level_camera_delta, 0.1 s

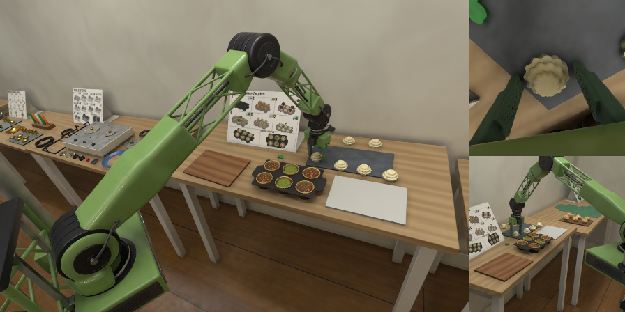R 258 804 1014, 0 100 0, 61 0 -79, 70. Base. Camera 822, -11 58 81, 98 18 0

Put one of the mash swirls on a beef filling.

R500500500500500500478 B500500500
